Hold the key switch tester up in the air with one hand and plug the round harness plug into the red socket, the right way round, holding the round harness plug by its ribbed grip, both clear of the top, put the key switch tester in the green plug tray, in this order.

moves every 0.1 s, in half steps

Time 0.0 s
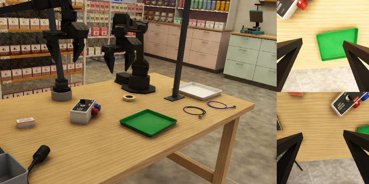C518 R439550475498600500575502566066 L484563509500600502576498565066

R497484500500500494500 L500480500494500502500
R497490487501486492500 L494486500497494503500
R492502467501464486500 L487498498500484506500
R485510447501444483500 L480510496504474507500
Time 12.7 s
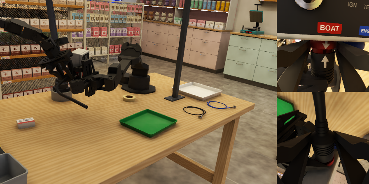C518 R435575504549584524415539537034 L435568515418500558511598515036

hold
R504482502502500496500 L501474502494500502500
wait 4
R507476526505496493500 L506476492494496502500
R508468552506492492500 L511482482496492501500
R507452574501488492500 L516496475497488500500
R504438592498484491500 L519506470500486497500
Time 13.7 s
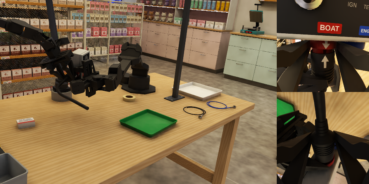C518 R436575504548585522415539536034 L435568515418501557511598515036

R502432599 L516508470500486497500
L515508471502486496500
hold
hold
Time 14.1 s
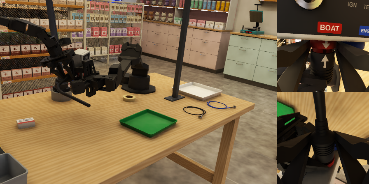C518 R436574503545588516414538534034 L435568515418500557511598515036

hold
R501436603515482481500
hold
hold
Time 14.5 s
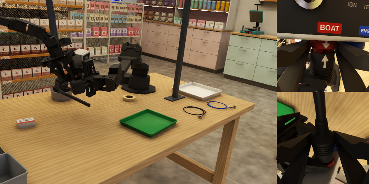C518 R436574503545588516414538534034 L435568515418501557511598515036

R492454603525478483500 L516484470496484501500
R485470604534476484500 L516464470492484507500
R484474602535476482500 L516460470491484508500
L515456468
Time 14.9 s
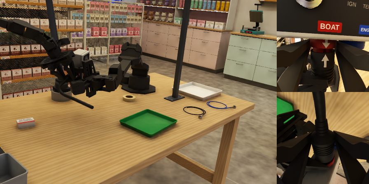C518 R436575504547585524414539534034 L435569515418501558512598515036

hold
hold
hold
hold
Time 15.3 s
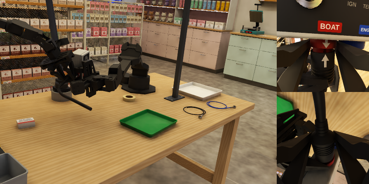C518 R436575504548584525415539535034 L435569515418501558512598515036

hold
hold
R488448601505482490500 L516482464495482504500
R492430603496480490500 L518504463499482498500
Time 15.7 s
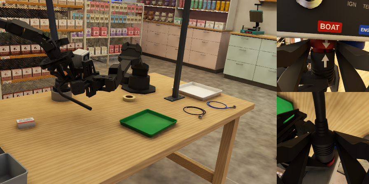C518 R436575504548585524415539535034 L435568515418501558511598515036

R493426604496480490500 L518510463
L519512464499484496500
hold
hold
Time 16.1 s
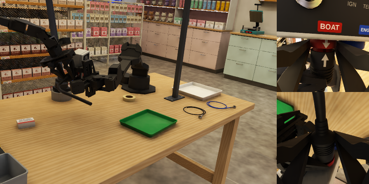C518 R436574504545587518413538533034 L435568515418500557510598514036

R496432607513478481500
R496436607515478481500 L521508466
R491450604522476483500 L519488464497484500500
R487464600531472484500 L519466464494482505500
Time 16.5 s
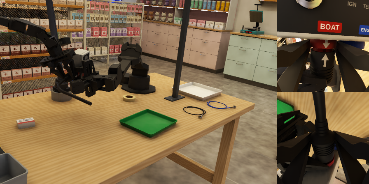C518 R436574504545587519413538532034 L435568515418500558510598514036

R485466598 L519462464
R482466598528478486500 L518462466492482507500
hold
hold
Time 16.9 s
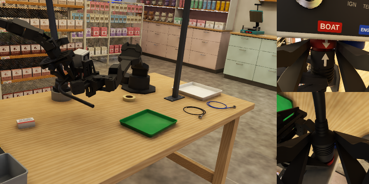C518 R436575504547584526413539531034 L435568515418500558511598515036

hold
hold
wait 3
R487444600505484490500 L519486464496482501500
R492428603498484489500 L519506464499484496500
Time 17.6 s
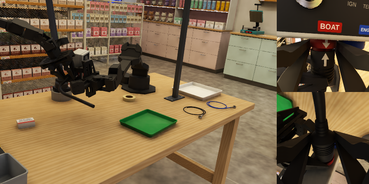C518 R436575504547584526413539532034 L435568515418500558511598515036

R492426603495482488500 L521510466
R495428603 L523512466500484494500
hold
hold
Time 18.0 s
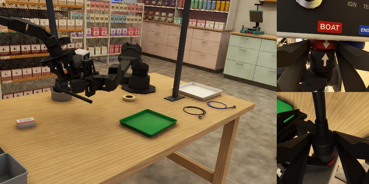C518 R436574504544588519413537532034 L435568514418500557509599512036

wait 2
R496432607 L522514467
hold
R495438606514474480500 L522506467505484493500
R489458603522472483500 L520482469502484499500
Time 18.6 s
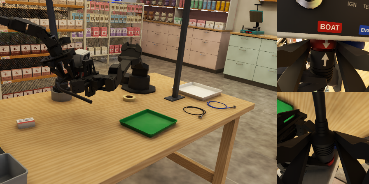C518 R436574504544588518413537532034 L435568514418500557509599512036

R485474598528470483500 L519462470497484503500
R484476597529472485500 L519460470495484504500
L515458471
hold
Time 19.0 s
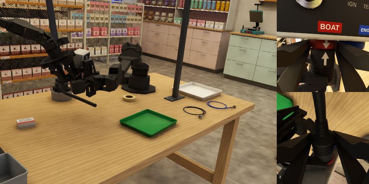C518 R437574504547584527413539530034 L435568514418500557511598514036

hold
hold
hold
hold
R487448600505484490500 L517488471497484500500
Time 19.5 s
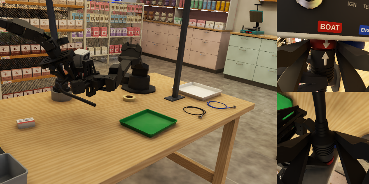C518 R436574504547584527413539530034 L435568514418500557511598514036

R492428603498484489500 L519514470503486495500
R493424604497484487500 L519520470503486492500
hold
L520522472
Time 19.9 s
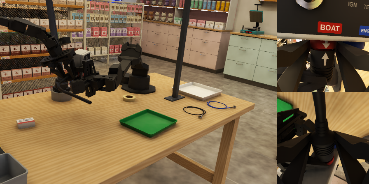C518 R436574504544587520413537532034 L435568514418500557509599513036

hold
hold
hold
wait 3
R489454600518472481500 L517490471503486497500
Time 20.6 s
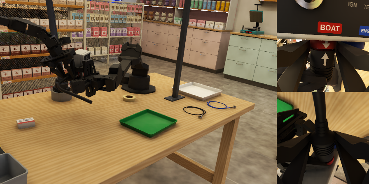C518 R436574504544587519413537532034 L435568514418500557509599512036

R485476595525470483500 L516462473497484503500
R484482594526472485500 L516456473497484505500
hold
L513452472
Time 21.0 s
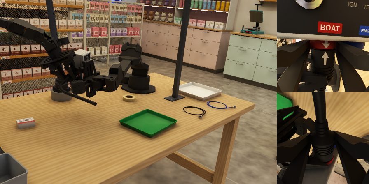C518 R437575504547584526413539530034 L436569514418500557510598514036

L513452472491484508500
R480474589513482494500
hold
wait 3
R487448597505484490500 L514484474497486500500
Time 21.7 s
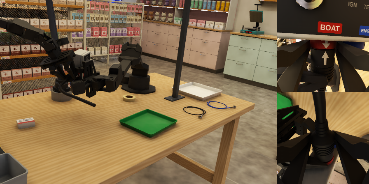C518 R437575504547584527413539530034 L436569514418500557510598515036

R493426604497484487500 L514514474502486493500
R496422605495484486500 L513520475503486492500
R499422605 L516522475
hold
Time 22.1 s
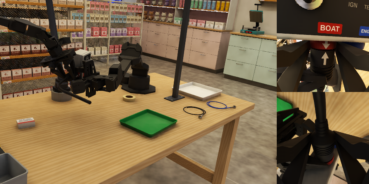C518 R436574504545587520413538532034 L436568515418500557509599512036

R499426605508474479500
hold
hold
hold
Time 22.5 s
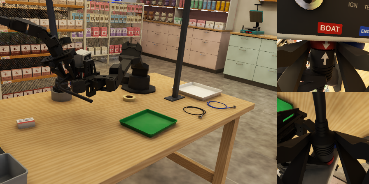C518 R436574504545587519413537532034 L436568515418500557509599512036

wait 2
R492444600517474480500 L512502474505486493500
R485458595521472481500 L510484472502486499500
R485462595 L510480472
L509480474
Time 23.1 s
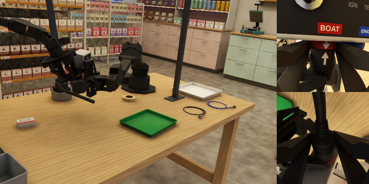C518 R437574504546586523413539530034 L436568515418500557510599514036

R487452600514478485500 L509488474500486500500
R491446599509480486500 L507496475500486497500
R489454584506482489500 L506490479499490498500
R488462562505486490500 L502482485497492500500
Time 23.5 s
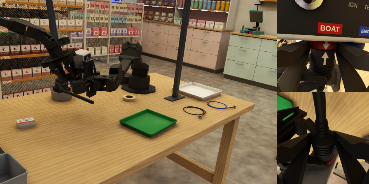C518 R437574505546586523413539531034 L436568515418500557510599514036

R493472528502490493500 L497474497496498501500
R496480495498496494500 L492468509496504501500
R496484480496498495500 L489464515496506501500
R496486471495500497500 L488464516496508501500
R497484484496498495500 L492466512496506501500
R496480498498496494500 L495468507497502503500
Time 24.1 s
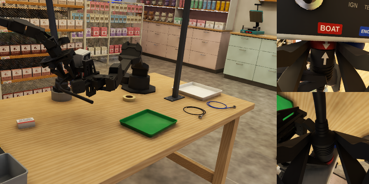C518 R436574505546586523413539530034 L435568515418501557510599514036

R497482503 L497472505
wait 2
R495474528502490493500 L502476496497498503500
R494468551506486492500 L506478489497494503500
R487474567513482491500 L507472481494490505500
R482480582520480490500 L509462474494486508500
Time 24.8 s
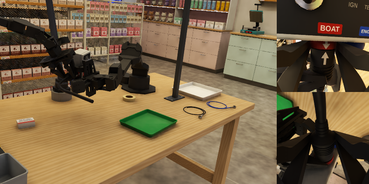C518 R436574504546585524413539530034 L435568515418501557510599514036

R482482588520480490500 L510462472
R482476591 L510466469
R488452596506484492500 L515492471498486501500
R494428599498484489500 L516518473503486495500
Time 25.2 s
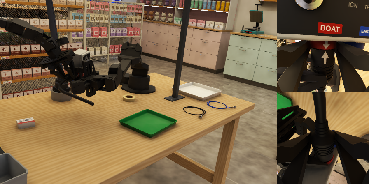C518 R436574505547585525413539531034 L435568515418500557510598514036

R496424602495484488500 L517524471503486492500
hold
R499426602
R496432602511474479500 L516520473509486489500
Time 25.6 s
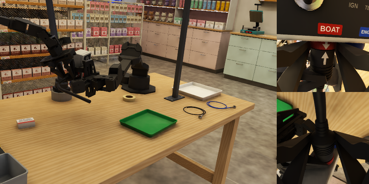C518 R436574504544588519413537532034 L435568515418500557509599512036

R489454600520472480500 L513492475505486496500
R481474597527472482500 L511466477497486503500
R480480595528472483500 L510460478495486504500
L510454478
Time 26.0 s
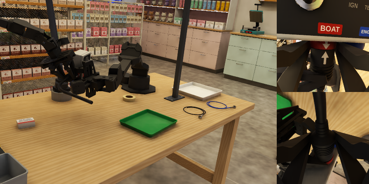C518 R436575505546585526413539530034 L435569515418500557510598514036

hold
R480470587
hold
hold
R487450591506488492500 L515474471496484501500
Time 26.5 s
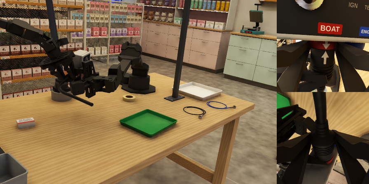C518 R436575505547584527413539530034 L435569515418500557510598515036

R493434594501492492500 L515492471500486497500
R495430595499492490500 L515496471
R497432596504486486500
R493442592511480482500 L515490471499486496500
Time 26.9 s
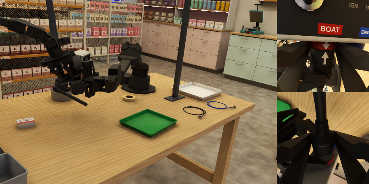C518 R435575505545587520413537534034 L435569515418499557509599514036

R490452586515480481500 L515480471497486497500
R497458572512480484500 L513476475496488498500
R502462554509480486500 L510472484496492498500
R510470520502484490500 L502468496496498501500
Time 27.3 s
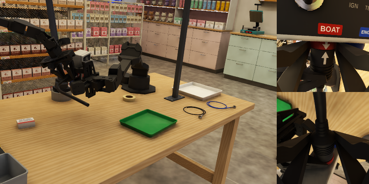C518 R436575505546586522413537533034 L435569515418500557510598515036

R515478490496490493500 L497464508494504502500
R516484475495494494500 L493462514494506502500
R515486471 L490464516496508501500
R511486485495496494500 L492466512496506501500
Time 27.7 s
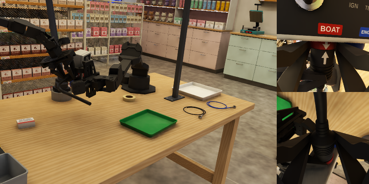C518 R436574505545586523413538531034 L435569515417500556510599514036

R508482501496496493500 L494468508496504501500
R508482506498496494500 L494468508
R507484508
hold
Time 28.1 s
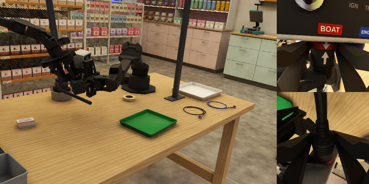C518 R436574504546586523413538530034 L436568514418501557510599514036

hold
R507484508498496494510
R507484508498496494509
hold
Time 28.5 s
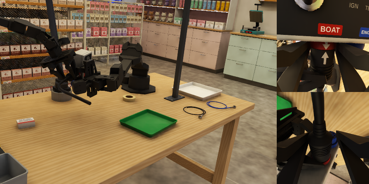C518 R436575504545586522412539529043 L437568514418501557510598514036

R507482508502498493500
R505480506
R497470503
R488456495
R478434490503498492500 L488468508494502502500
R471414483504498489500 L495466504496500501500
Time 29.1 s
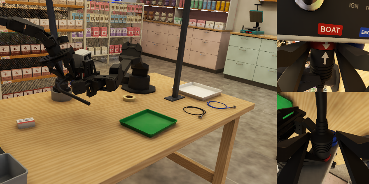C518 R435572504545586523412539528043 L436568515418501557511598515036

R468404475 L513466499496496495500
R466400471 L531468496497490487500
R473410476502502493500 L554468492497486476500
R481426482 L573458486496480469500
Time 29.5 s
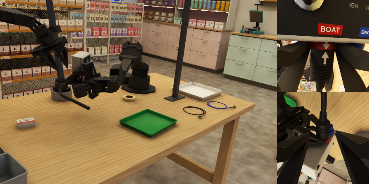C518 R429562501546586523412539528043 L438572515417506556519596519036

R491446489 L583456483497478463500
L585462484498476462500
L583466485498478462500
L580468488497478460500
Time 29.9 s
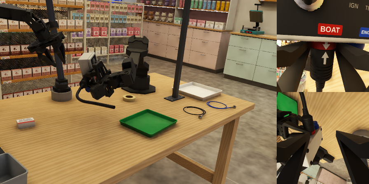C518 R427559500545586523412539528043 L450574512415523547538589526036

L580468488498480459500
L582470487498478459500
L583468485496478459500
L586468483493478458500
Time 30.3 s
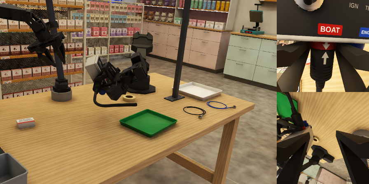C518 R427559500545586523412539528043 L463577510418541540555575536036

L586468483493478458500
L585470484496478459500
L585472481496478459500
L585474478494478457500
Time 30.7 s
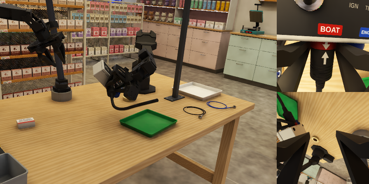C518 R427559500545586523412539528043 L474580508425557534566561544036

L588478479494480457500
L589482480497480457500
L588482481499480456500
L586484483499480456500
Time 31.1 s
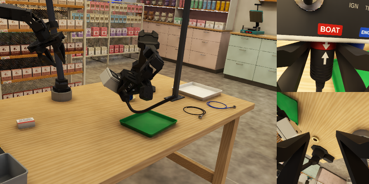C518 R427559500545586523412539528043 L487584506438572530573541554036

L586488483500480457500
L586494483500480457500
L588500481501478456500
L589504480501478456500
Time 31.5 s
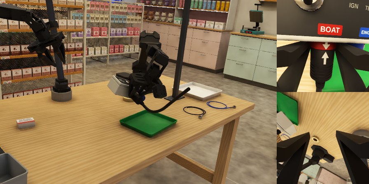C518 R427559500545586523412539528043 L500587504454584528575520563036

L591506479501478456500
L591508479501480456500
L590510482501480456500
L585512484503480458500
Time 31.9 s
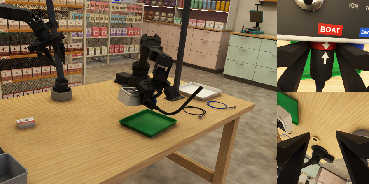C518 R427559500546586523412539528043 L515593502475592528569497573036

L570520489501484465500
L553526493500488473500
L533516495498492483500
hold
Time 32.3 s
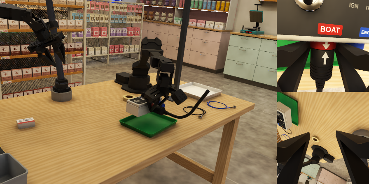C518 R427559500546586523412539528043 L523599501487595530562484577036

hold
hold
hold
hold
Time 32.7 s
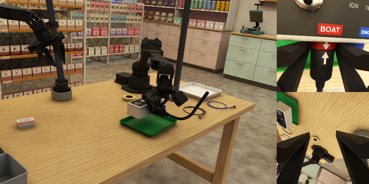C518 R427559500546586523412539528043 L524601501489595531561482577036

L506496495490494498500
L505512493486490496500
L505524493
L503516492490494498500
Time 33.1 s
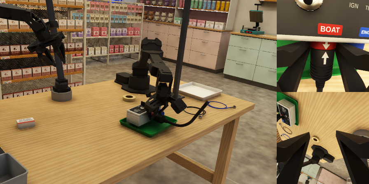C518 R427558500546586523412539528043 L524610502489595530558482579036

L502502490490498501500
L501496492493498504500
L500496494
hold
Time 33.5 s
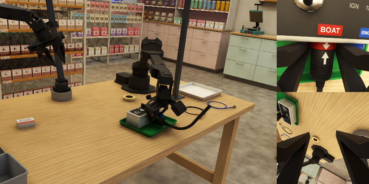C518 R427558500546586523412539528043 L524611501487595528559484580036

hold
hold
hold
L499488493494500500510
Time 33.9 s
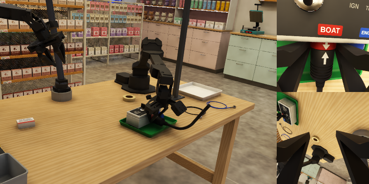C518 R427558500546586523412539528043 L524611501487595528559484580036

L499484490493500501505
hold
L501482492496500501500
hold
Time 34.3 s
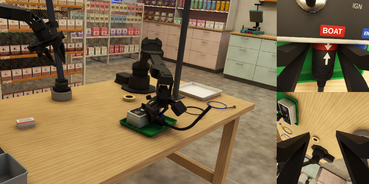C518 R427558500546586523412539528043 L524611501487595527558485580041

hold
hold
hold
L498468489
